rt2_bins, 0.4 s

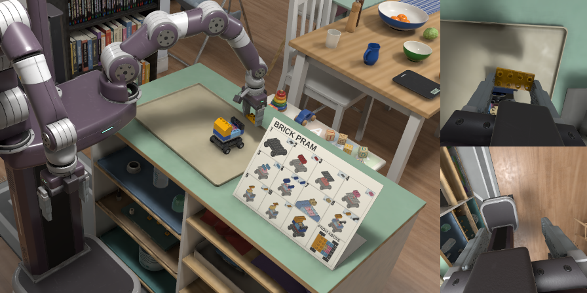R 348 -220 267, 0 0 -100, 0 -100 0, 94. L 244 629 118, 1 12 -99, 98 -18 -1, 63. Base. Camera 1258 -732 1283, -51 60 -61, 70 70 11

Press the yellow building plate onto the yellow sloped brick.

0 128 128 128 128 128 128 0 106 68 153 126 129 138 112 128 128 128
